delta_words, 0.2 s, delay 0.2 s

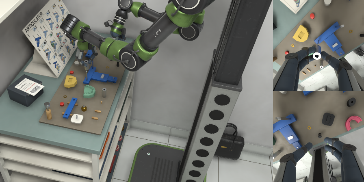R -31 955 1351, 0 100 0, 52 0 85, 31, tips 0 -25 145, 12 24 147, -12 24 147. L -170 940 1193, -1 100 -1, 84 1 54, 9, tips 0 13 144, 12 -14 146, -12 -13 146. Base. Camera 1947, 5 68 73, 100 -8 0

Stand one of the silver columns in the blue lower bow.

R right 0 open 1t500500501i500500500m500500500 L left 2 down 15 away 6 tipnear 2 tipleft 2 close 9t500494498i500506498m500504499
